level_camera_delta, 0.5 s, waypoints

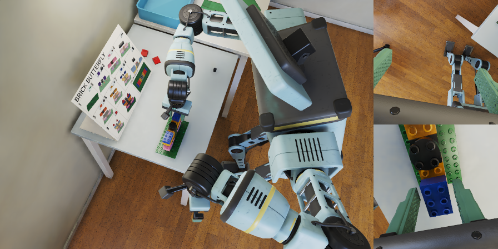R 16 1163 620, 1 100 0, -94 0 33, 44. L 68 847 199, 0 100 0, -3 0 100, 110. Base. Camera 2023, 5 89 45, 100 -5 0

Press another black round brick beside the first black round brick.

R500475505500500500502 L499500500500500500500 B500500500
